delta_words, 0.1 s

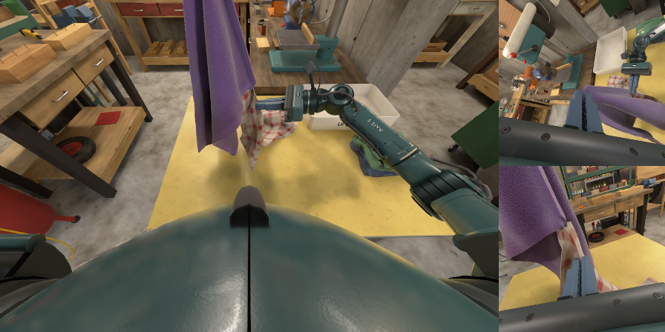R 33 302 441, -96 20 19, 20 0 98, 2. L -89 -43 396, 63 48 61, 0 78 -62, 3. Base. Head 0 54. Camera 1323, 0 81 58, 100 0 0

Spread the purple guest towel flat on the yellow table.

R right 4 down 12 away 1 tipnear 1 tipright 1 close 2 L left 1 up 5 near 1 tipaway 1 tipright 1 close 3 B500500500 E500500
